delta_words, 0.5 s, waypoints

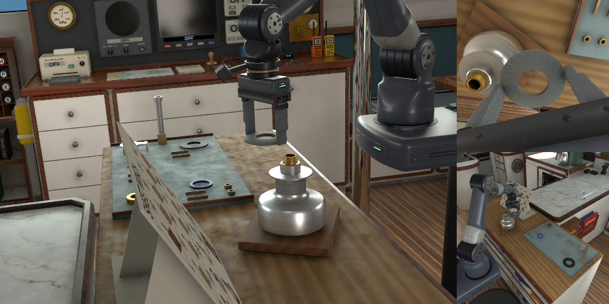R 58 323 1130, 0 100 1, -60 0 80, 87. Base. Camera 1368, -2 30 95, 100 6 0

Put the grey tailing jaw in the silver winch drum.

R right 42 down 1 near 79 ccw 7 close 6 B500500500
